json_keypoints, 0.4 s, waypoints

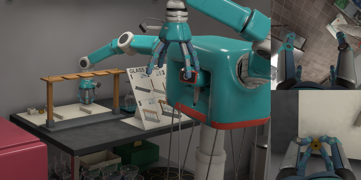R 244 -806 25, 0 0 -100, 94 -35 0, 27, tips 0 -20 124, 20 0 124, 0 21 124, -20 0 124. L 436 398 436, 0 0 -100, 0 -100 0, 126, tips 0 73 123, 73 0 123, 0 -73 123, -73 0 123. Base. Camera 1047 1418 656, -43 -87 -23, -90 43 3
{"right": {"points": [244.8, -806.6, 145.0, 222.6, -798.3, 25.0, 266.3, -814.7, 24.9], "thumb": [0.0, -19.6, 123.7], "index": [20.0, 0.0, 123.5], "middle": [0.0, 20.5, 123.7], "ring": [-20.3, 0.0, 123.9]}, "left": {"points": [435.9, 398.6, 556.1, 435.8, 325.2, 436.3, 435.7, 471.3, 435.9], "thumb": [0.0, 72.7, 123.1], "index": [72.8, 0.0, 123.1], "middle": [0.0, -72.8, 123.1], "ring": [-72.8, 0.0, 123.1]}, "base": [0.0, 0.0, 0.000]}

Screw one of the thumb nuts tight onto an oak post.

{"right": {"points": [244.8, -806.6, 144.9, 230.8, -801.4, 24.9, 258.2, -811.6, 24.8], "thumb": [0.0, -9.6, 119.7], "index": [7.2, 0.0, 118.0], "middle": [0.0, 6.5, 117.7], "ring": [-8.5, 0.0, 118.0]}, "left": {"points": [435.8, 398.5, 556.1, 435.7, 325.1, 436.3, 435.6, 471.2, 435.9]}, "base": [-0.2, 0.0, 0.000]}
